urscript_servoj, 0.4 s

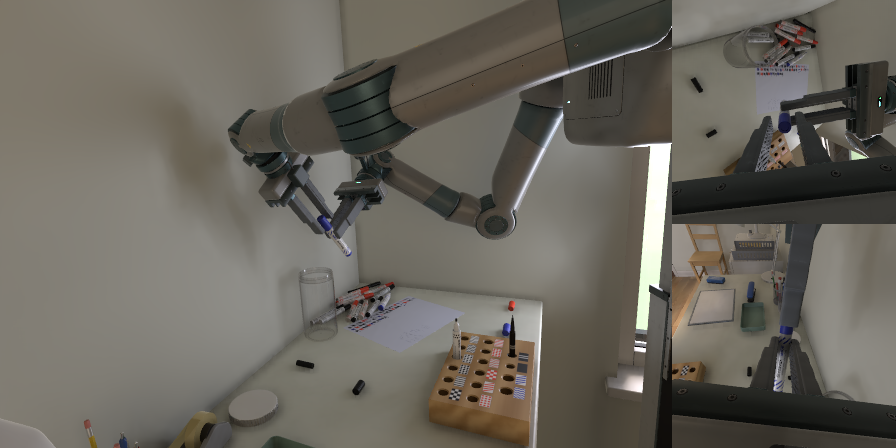R joints 11 18 5 112 65 -84 -39, 595 -184 316, 44 73 -52, 83 -56 -8, 18. L joints 73 0 -76 54 105 -83 17, 617 -157 347, -40 -47 -79, -40 -68 61, 36. Torso joints 921. Base. Camera 476 742 530, 12 -97 -21, -99 -11 -8
servoj([0.1919, 0.3090, 0.0909, 1.9591, 1.1397, -1.4678, -0.6807]) # right
rq_move(220) # right
servoj([1.2670, 0.0057, -1.3322, 0.9457, 1.8346, -1.4526, 0.2936]) # left
rq_move(184) # left
set_torso([0.921])
set_base([0.000, 0.000, 0.0000])

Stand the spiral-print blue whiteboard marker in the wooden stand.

servoj([0.1923, 0.3088, 0.0905, 1.9601, 1.1394, -1.4689, -0.6786]) # right
rq_move(232) # right
servoj([1.2670, 0.0051, -1.3324, 0.9441, 1.8348, -1.4539, 0.2935]) # left
rq_move(232) # left
